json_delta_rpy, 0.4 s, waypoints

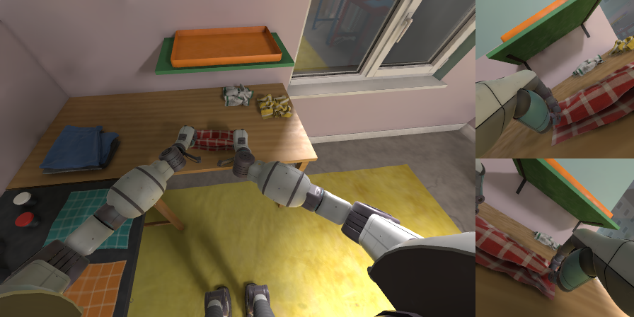R 720 -75 43, 56 -7 -83, 82 -11 56, 0, tips 23 51 151, 31 70 154, 6 71 154. L 767 164 41, 55 -7 -83, -82 10 -56, 0, tips 22 -51 151, 30 -68 154, 6 -65 152. Base. Head -6 54. Camera 113 -7 749, 58 -6 -81, -10 -100 0

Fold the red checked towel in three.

{"right": {"position": {"x": -2.8, "y": 0.3, "z": -7.9}, "rotation": {"roll": -0.1, "pitch": -0.6, "yaw": 0.0}, "thumb": {"thumb_x": 1.6, "thumb_y": 23.6, "thumb_z": -10.1}, "index": {"index_x": -1.5, "index_y": -17.1, "index_z": -7.2}, "middle": {"middle_x": 0.2, "middle_y": -8.3, "middle_z": -3.4}}, "left": {"position": {"x": -2.9, "y": -0.7, "z": -7.9}, "rotation": {"roll": 0.0, "pitch": -0.5, "yaw": 0.0}, "thumb": {"thumb_x": 3.0, "thumb_y": -24.4, "thumb_z": -10.9}, "index": {"index_x": -0.9, "index_y": 19.0, "index_z": -8.1}, "middle": {"middle_x": 0.4, "middle_y": 4.9, "middle_z": -2.3}}, "base": {"forward": 0.1, "left": -0.1, "turn_left": 0.0}, "head": {"pan": 0.1, "tilt": 0.0}}
